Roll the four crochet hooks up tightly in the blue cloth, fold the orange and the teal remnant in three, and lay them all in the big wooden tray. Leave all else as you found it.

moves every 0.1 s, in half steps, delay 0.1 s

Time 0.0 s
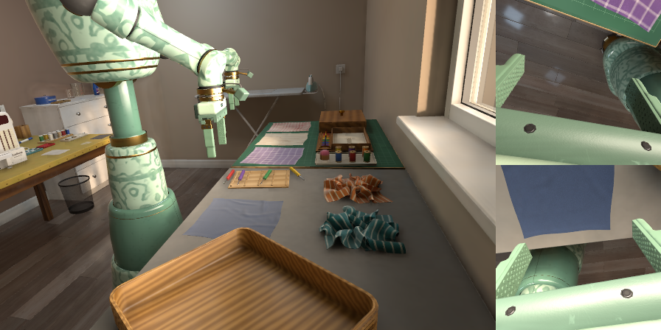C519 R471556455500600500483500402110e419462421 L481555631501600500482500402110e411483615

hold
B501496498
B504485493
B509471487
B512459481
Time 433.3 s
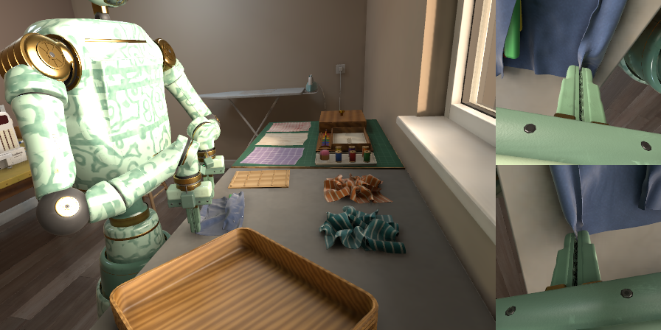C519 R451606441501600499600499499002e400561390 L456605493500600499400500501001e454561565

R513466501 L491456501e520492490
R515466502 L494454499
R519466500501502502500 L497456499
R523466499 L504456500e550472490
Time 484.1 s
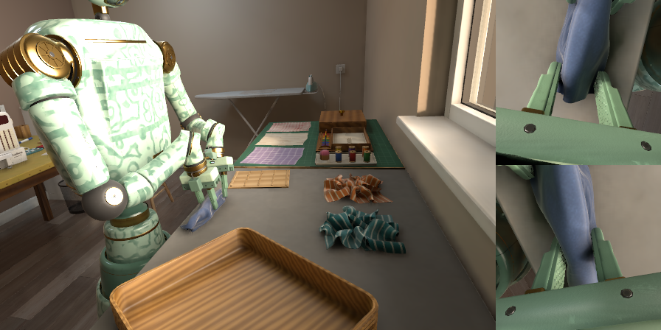C519 R457609477517598508594486468028e409567412 L463608494501593463406514532037e434560581

hold
hold
hold
hold
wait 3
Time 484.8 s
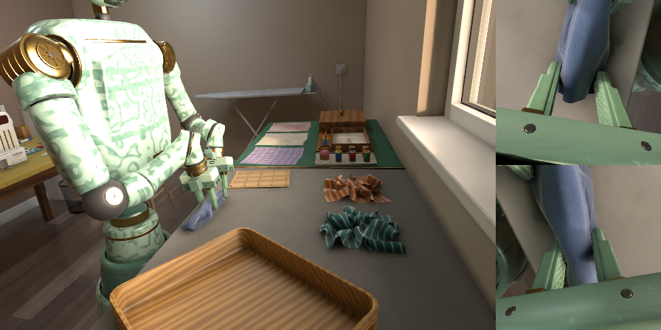C519 R457609477517598508594486468028e409567412 L463608494501593463406514532037e434560581

hold
hold
hold
hold
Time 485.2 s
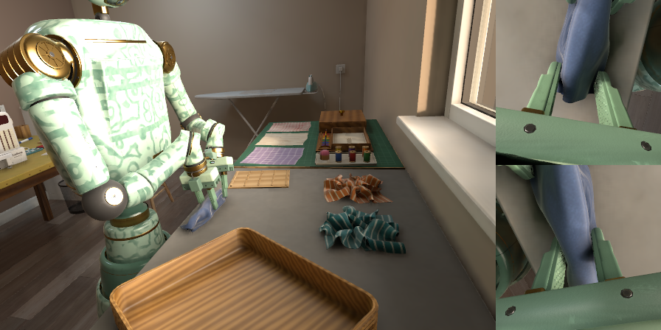C519 R457609477517598508594486468028e409567412 L463608494501593463406514532037e434560581

hold
hold
hold
hold
hold
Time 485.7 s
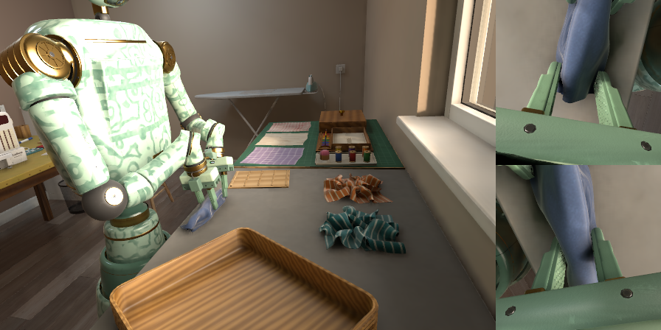C519 R457609477517598508594486468028e409567412 L463608494501593463406514532037e434560581

hold
hold
hold
hold
hold
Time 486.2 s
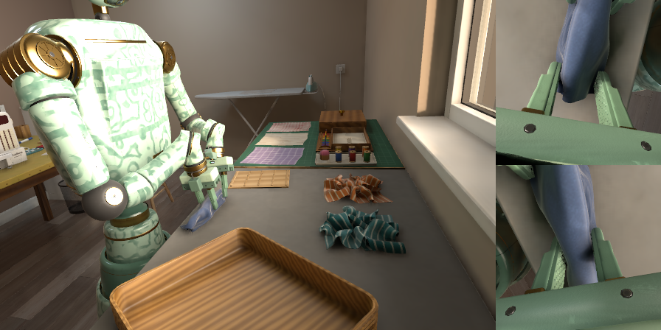C519 R457609477517598508594486468028e409567412 L463608494501593463406514532037e434560581

hold
hold
hold
hold
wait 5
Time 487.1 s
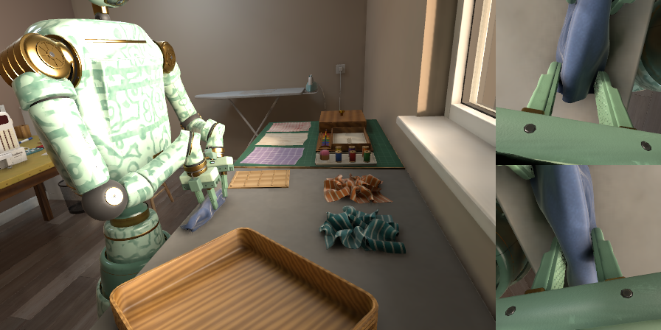C519 R457609477517598508594486468028e409567412 L463608494501593463406514532037e434560581

hold
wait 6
R499496498 L500494500
R499490498 L500490500
R503484498499500503500 L502484499499500503500
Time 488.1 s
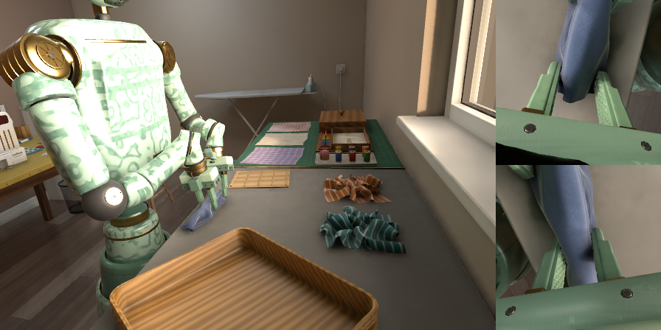C519 R457608477517598508594487468028e409567412 L463608494501593463406514532037e435560581

R506478498 L506480498500500504500
R511476498501500502500 L510478496
R511478498501500502500 L510478496501500502500
R513480494 L511478495501500502500
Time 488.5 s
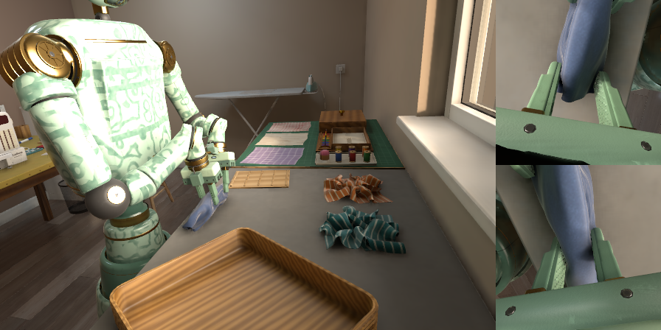C519 R459604476515599508594488468027e411566413 L465603494500593464406512532037e437560581

R516480495499500503500 L516480495
R517480494 L517482494499500503500
R517482494501502502500 L517484494e516500488
R517486494 L517486494501500502500e515502486
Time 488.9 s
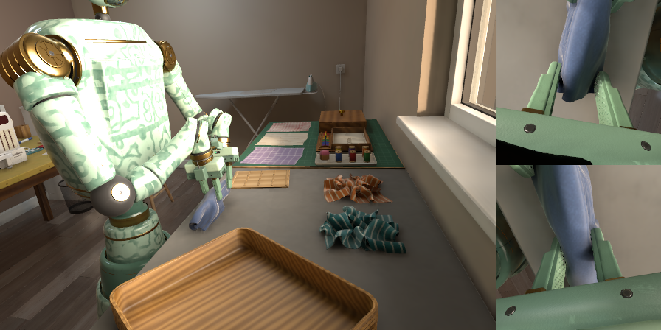C519 R462600475513599508594490468027e413565414 L468599493498593464406510532037e442559579

R519488493 L517488494501500502500
R520490494 L520490494
R522492493 L522492493499500498500
R522492493499500498500 L522492493
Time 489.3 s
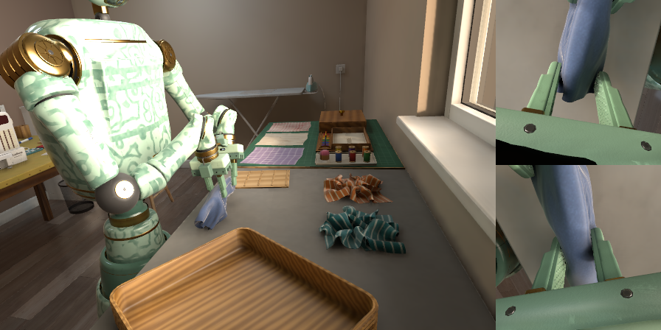C519 R466598474513599508594491468027e416564414 L472597491497593464406510532037e445559577

R521490492500500496500 L521492492499500498500
R522492491 L523492492499500498500
R523494492499500498500 L523494492501500497500
R523494492498500497500 L523494492500500496500
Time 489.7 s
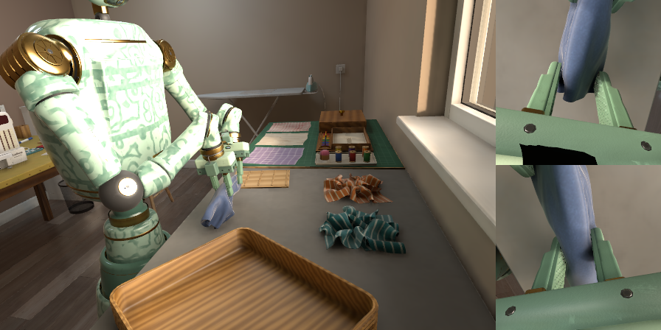C519 R471596472514599508594489468027e419563413 L477595490499593464406511532037e449559575

R523494492 L523496492
R523496492 L523496492499500498500
R523496492501500497500 L523496492499500498500
R523498492500500496500 L522498493498500497500
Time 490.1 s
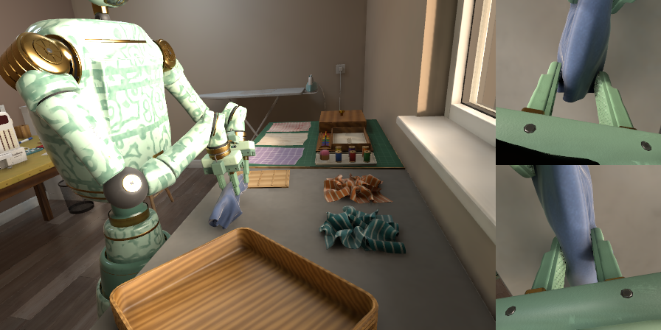C519 R476595470516598507594487468027e422561413 L482595488500593463406513532037e452559572

R523500492498500494500 L521500492498500494500
R525504491497500492500 L522506491497500492500e496508486
R525510491496500490500 L523510492497500492500e493510488
R517512494497500492500 L517514497498500494500
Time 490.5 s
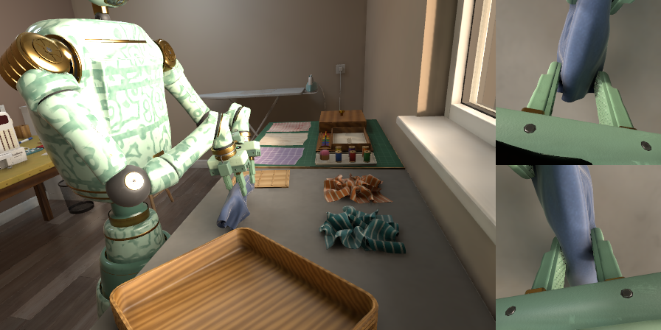C519 R482596469520598506593483469027e424560413 L488595486504592462407518532037e452559570

R505514497 L506514498
R494516502 L494516502
R484518505 L484518505
R480516506501502502500 L478518507501500502500
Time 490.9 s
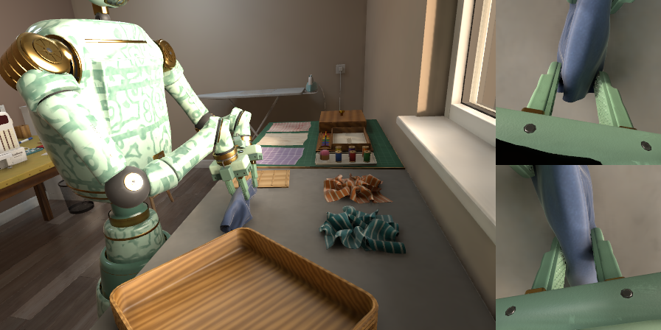C519 R483600468522597505593480469027e423560412 L488599486506592461407520532037e451560569

R477514508502502503500 L478514507500500504500
R477510508502500506500 L478510507502500506500
R478506507503500508500 L477506508503500508500
R478504507504500510500 L477504508504500510500
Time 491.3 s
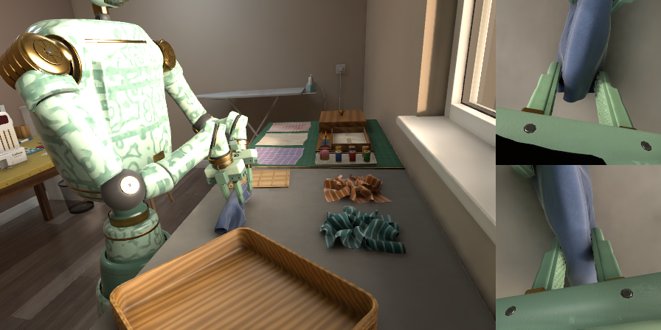C519 R478603470519598506593484468027e421562412 L484602487503592462407516532037e448561571

R477504508504500510500 L477504508504500510500
R475502509503500508500 L475504509503500508500
R475502509503500508500 L475502509503500508500
R475502509503500508500e488506510 L474502507504500510500
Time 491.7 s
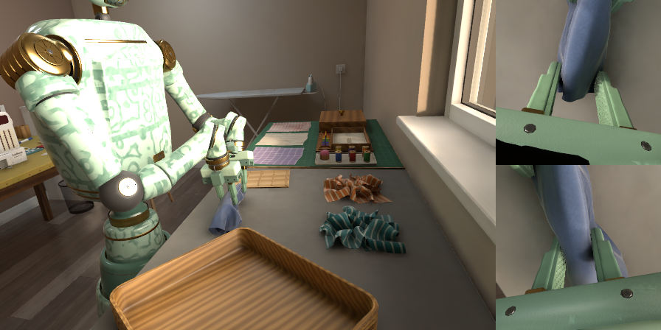C519 R473604472513599509594491468027e419563413 L479603489497593464406510532037e447561573

R475500509504500510500 L474502507504500510500
R477500508503500508500 L475500509503500508500
R480500506502502506497 L479500508502500506500e492502503
R484500505500502504500 L484500505502500506500
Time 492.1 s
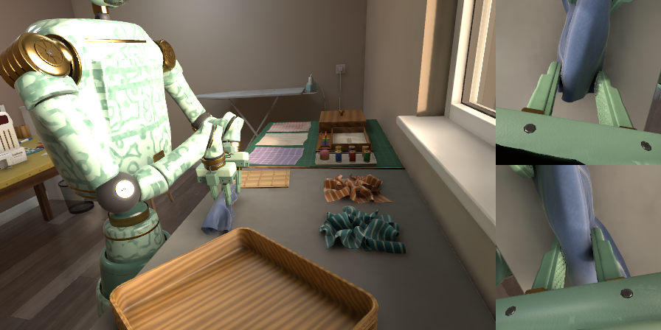C519 R468604473507599511595497468027e417564414 L473603491492594466405503532037e447560574

R488500503502500503500 L488500503
R494500502501500502500 L494500502501500502500
hold
hold
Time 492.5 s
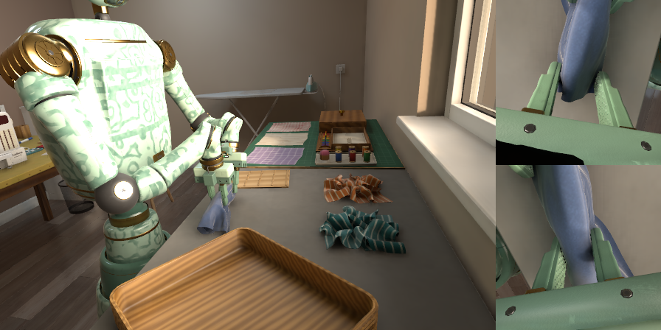C519 R466604474504599512595500468027e416564415 L471603492489594467405501532037e446560574

hold
hold
hold
hold
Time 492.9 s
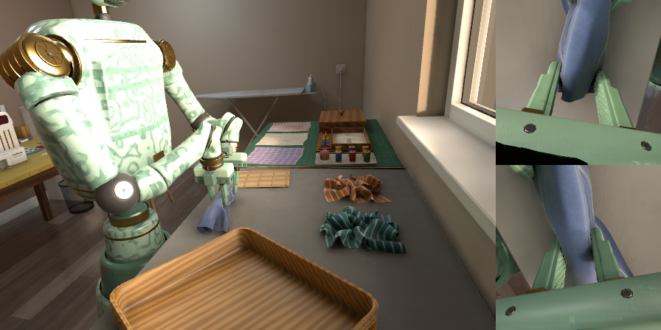C519 R466604474504599512595500468027e416564415 L471603492489594467405501532037e446560574

hold
hold
L498498501
hold
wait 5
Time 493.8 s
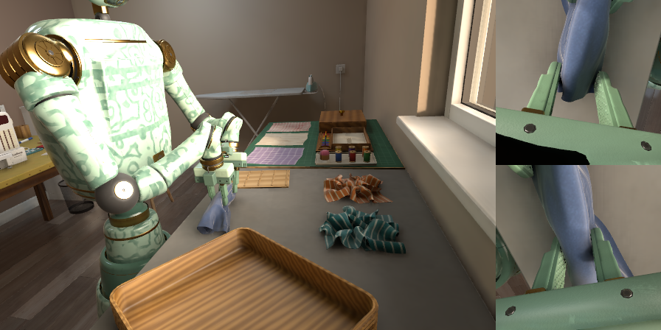C519 R466604474504599511595500468027e416564415 L471603492489594467405501532037e446560575

hold
hold
hold
hold
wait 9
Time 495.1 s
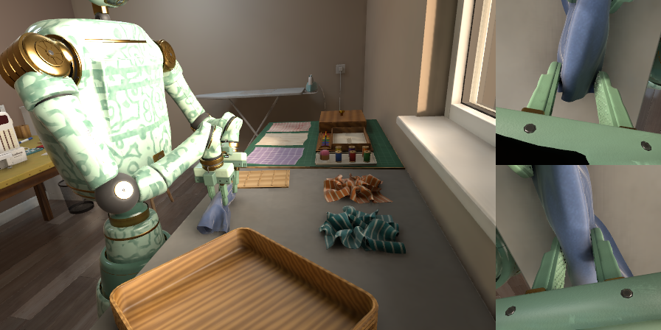C519 R466604474504599511595500468027e416564415 L471603492489594467405501532037e446560575

hold
hold
hold
hold
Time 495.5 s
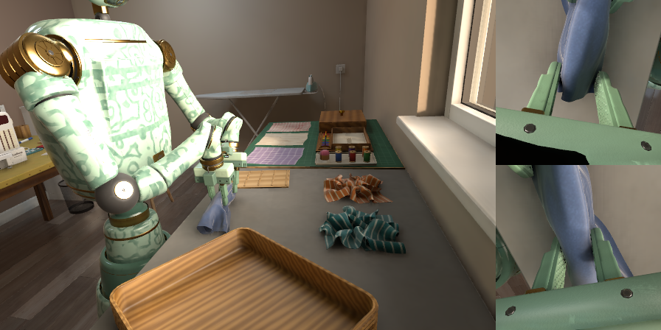C519 R466604474504599511595500468027e416564415 L471603492489594467405501532037e446560575

hold
hold
hold
hold
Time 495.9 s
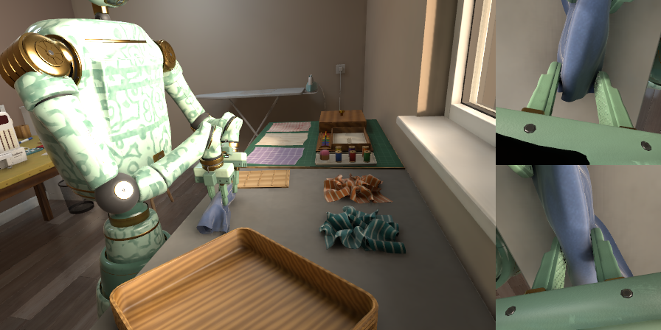C519 R466604474504599512595500468027e416564415 L471603492489594467405501532037e446560575

hold
hold
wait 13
L500500500500500500507
hold
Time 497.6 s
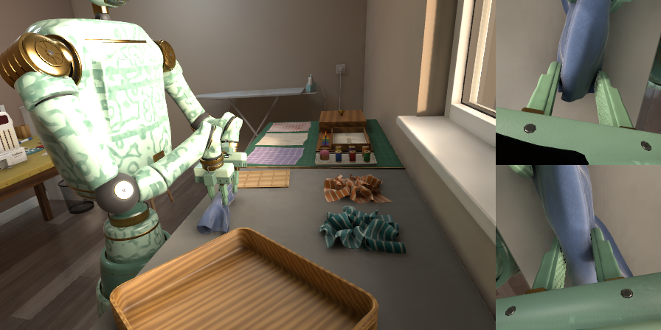C519 R466604474504599512595500468027e416564415 L471603492489594467405501532037e446560575

L500498500500500500503
L499498503
L503498508501500502500
R498498501 L504500514499500503500
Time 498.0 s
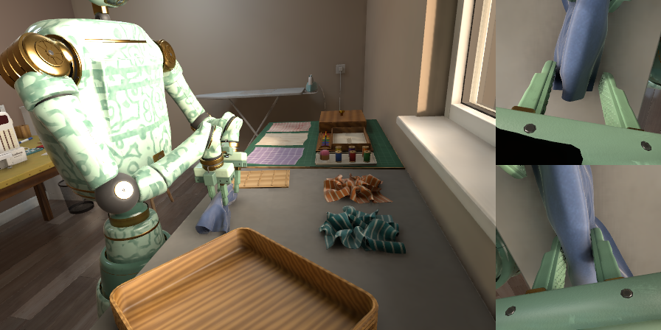C519 R466604474504599511595500468027e416564415 L471603492489594467405500532047e446560575

L507498519496500500500
R498496501 L507498522494500502500
R498494501 L507498522494500502500
R500494500 L507498519494500502500
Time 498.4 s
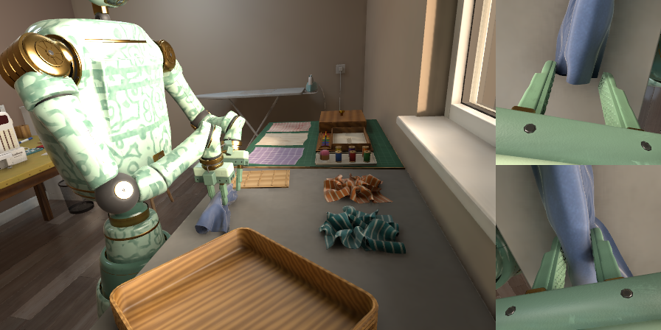C519 R465604474504599511595500468027e416564415 L473603496488593464405500532047e445558579

R502494499 L507498519494500502497
R500494500 L506498517492500503500
R498494501 L507500515490500504497
R500494500 L506502510487500506500
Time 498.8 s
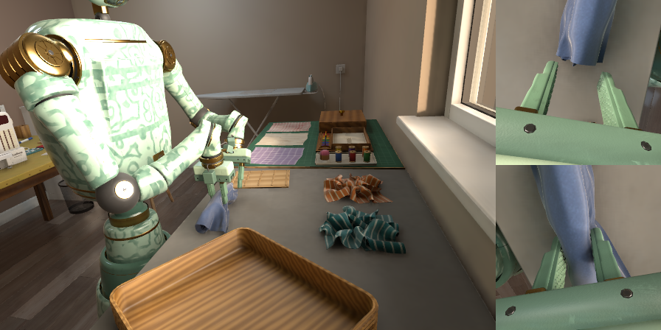C519 R466603474504599511595500468027e416564415 L475603500487590459405500532041e444556583

R500494500 L507504507485500507497
L509508506484500505500
R500496500 L508510505483500503497
R500494500 L508510505486500504500
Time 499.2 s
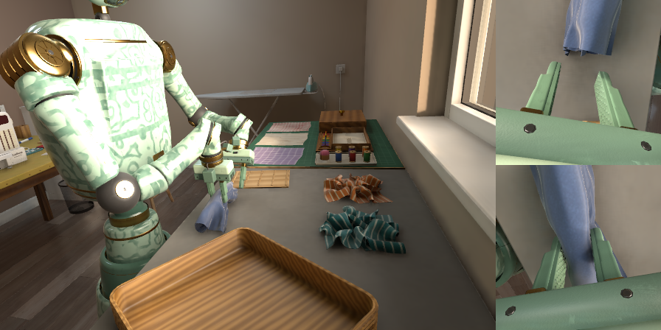C519 R466602474504599511595500468027e416564415 L477604502483585450405500532035e442555586

L507508503488500503497
R500496500 L506508501490500504500
L503506501492500503497
hold
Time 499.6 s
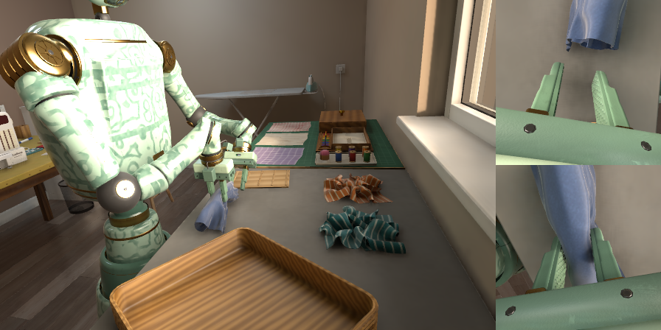C519 R466601474504599511595500468027e417564415 L478606502480580443405500532029e440555587

L500500500498500501497
L500500500500500500500
L500500500500500500497
hold
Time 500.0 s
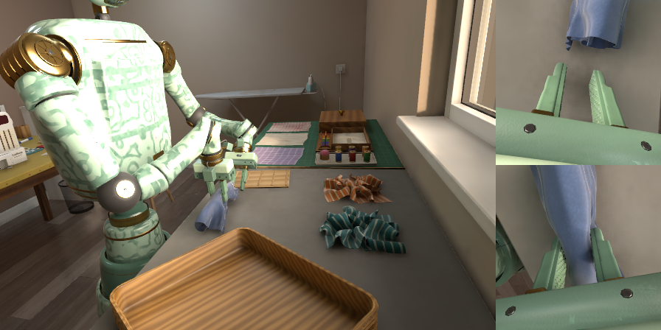C519 R466601474504599511595500468027e417564415 L478606502480579442405500532023e440555587

hold
hold
hold
hold
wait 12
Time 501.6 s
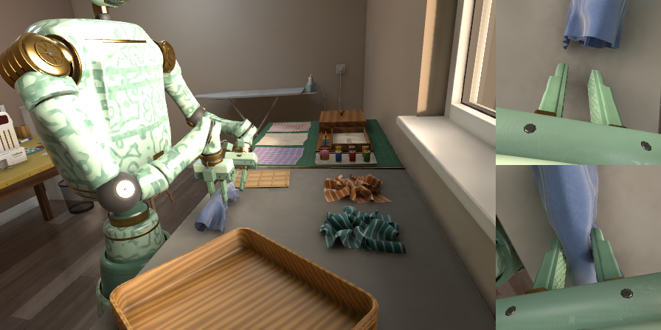C519 R466601474504599511595500468027e417564415 L478606502480579442405500532023e440555587

hold
hold
hold
hold
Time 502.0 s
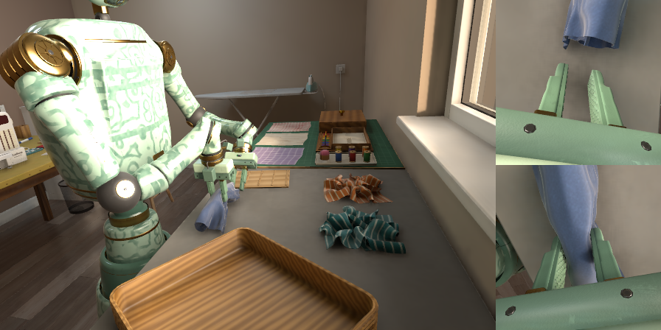C519 R466601474504599511595500468027e417564415 L478606502480579442405500532023e440555587

hold
hold
hold
hold
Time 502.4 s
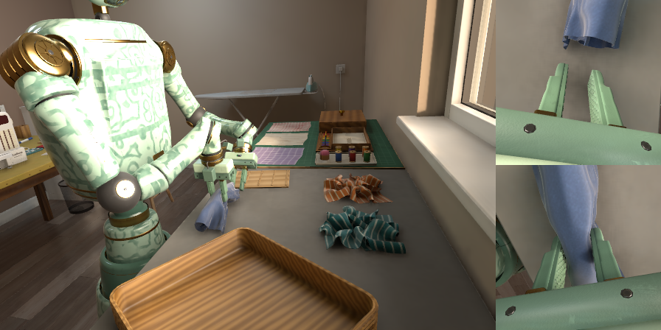C519 R466601474504599511595500468027e417564415 L478606502480579442405500532023e440555587

hold
hold
hold
L503500498
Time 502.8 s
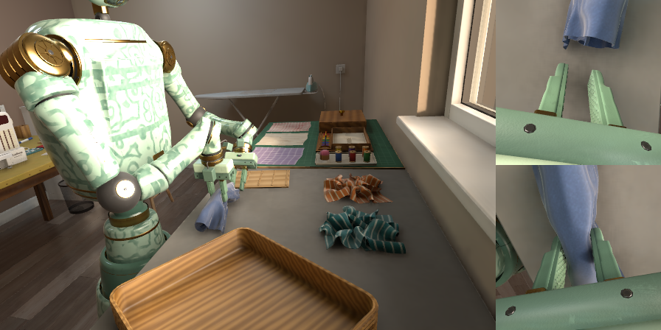C519 R466601474504599511595500468027e417564415 L478606502480579442405500532023e440555587

R499498498503500501500 L507502493
R499498498504500500500 L511504488e504510483
R500498500506498498500 L513506487502498499497
R500500500505498497500 L509506485
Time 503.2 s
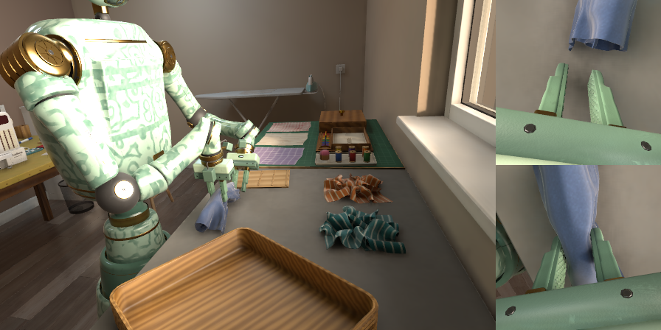C519 R466601474504599514595500468027e416564414 L480607501480579442405500532023e441556585

R500500500505500497500 L505504485
R498498501504500500500 L499502484
R498498501504500500500 L497502483
R500500500503500498500 L495502482
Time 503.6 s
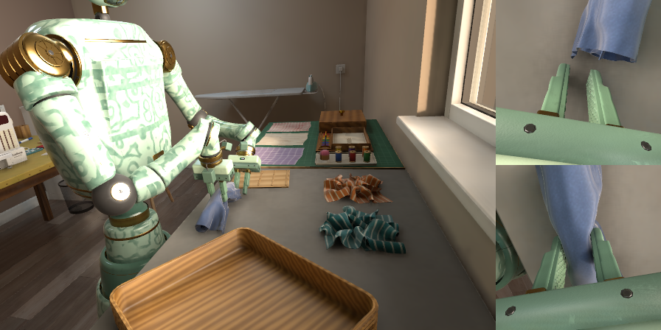C519 R466601474505598517595500469027e415564413 L481608497481579442405500532020e442558581

R499500498 L495502482
R499498498502500499500 L494500483
R500498500 L494500487
L496500490
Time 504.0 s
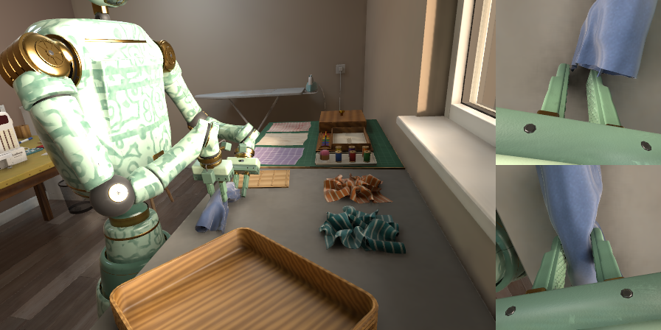C519 R466601474506598519595500468027e414565412 L480609493481579442405500531020e442559579

L498500494
L498498497
hold
hold
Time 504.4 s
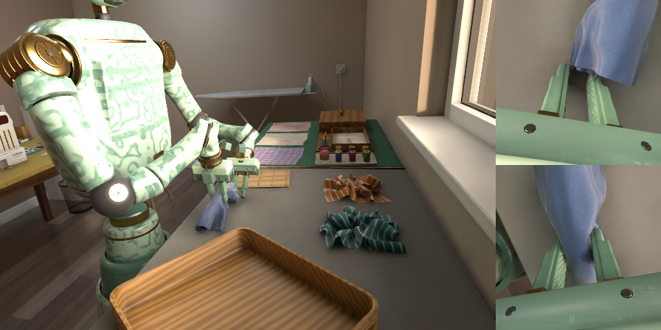C519 R466601474506598519595500468027e414565412 L480608492481579442405500531020e442560578

hold
hold
hold
hold
hold
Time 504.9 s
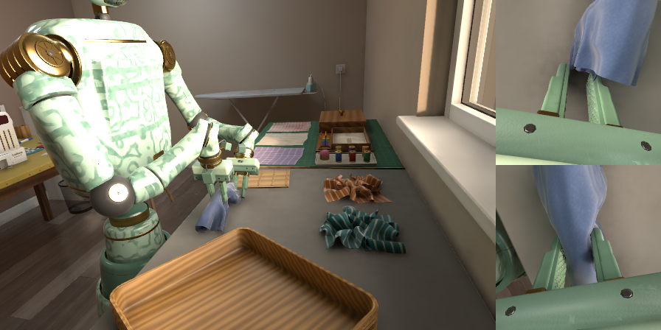C519 R466601474506598519595500468027e414565412 L480609492481579442405500531020e442560578

hold
hold
hold
hold
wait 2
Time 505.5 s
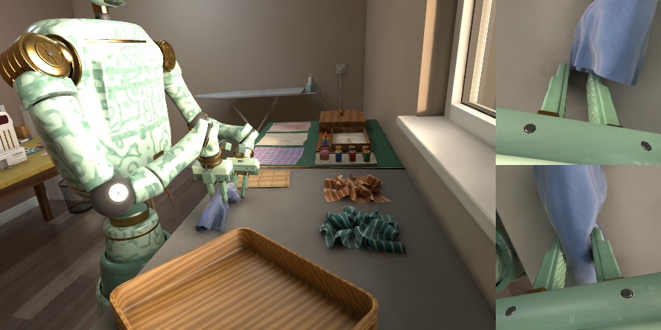C519 R466601474506598519595500468027e414565412 L480609492481579442405500531020e442560578

hold
hold
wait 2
R500500500500500500497
hold
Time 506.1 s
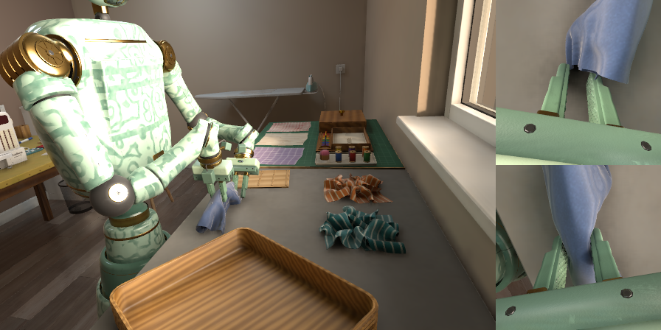C519 R466601474506598519595500468025e414565412 L480609492481579442405500531020e442560578

hold
hold
hold
hold
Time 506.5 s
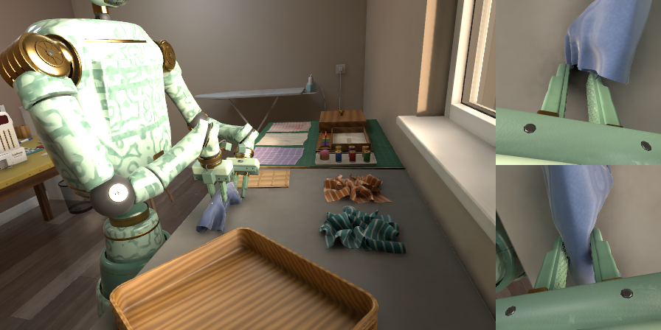C519 R466601474506598519595500468024e414565412 L480609492481579442405500531020e442560578

hold
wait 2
L503500498500500500497
L506500498
L508500497499502498500
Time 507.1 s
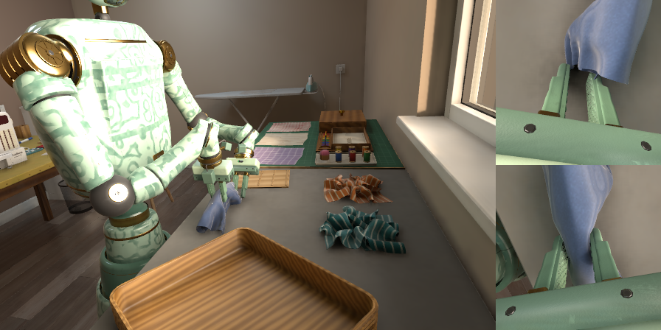C519 R466601474506598519595500468024e414565412 L480609492481579442405500531017e442560578

L507500496
L503500493
L499500491
L497498492
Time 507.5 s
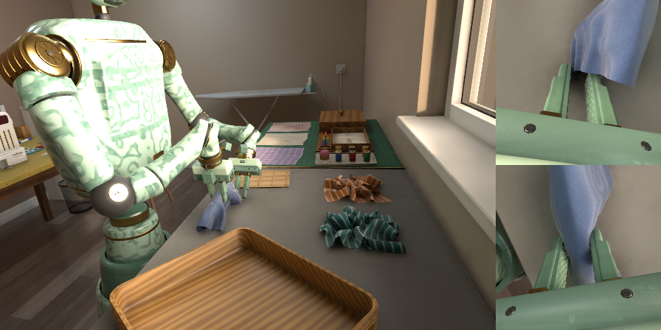C519 R466601474506598519595500468024e414565412 L481609491481579442405501532017e443560577

L497498492
L497500492
hold
hold
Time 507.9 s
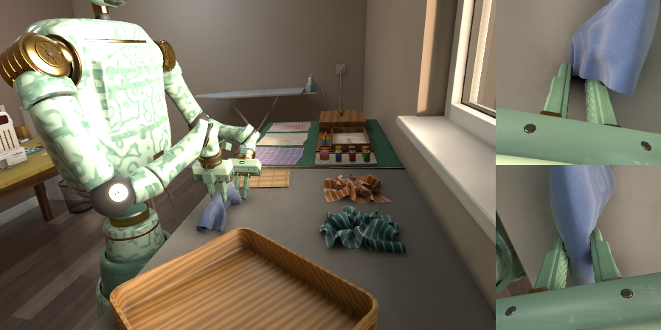C519 R466601474506598519595500468024e414565412 L481609490481579442405501532017e443561576

L499498498498500501493
hold
hold
hold
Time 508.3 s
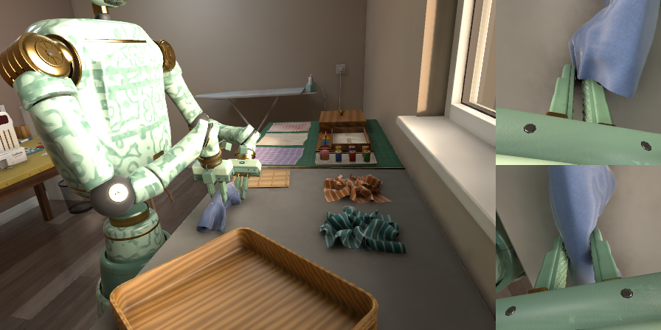C519 R466601474506598519595500468024e414565412 L481609489480578441405500532010e443561575

L498500501500500500497
L498500501500500500497
hold
hold
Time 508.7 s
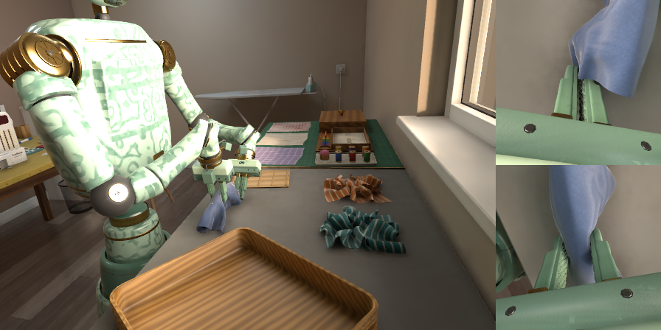C519 R466601474506598519595500468024e414565412 L481609489480578441405500532005e443561575

L500500500500500500495
hold
hold
hold
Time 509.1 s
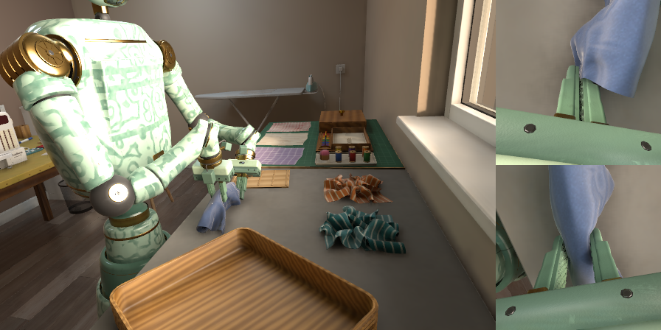C519 R466601474506598519595500468024e414565412 L481609489480578441405500532001e443561575

hold
hold
hold
hold
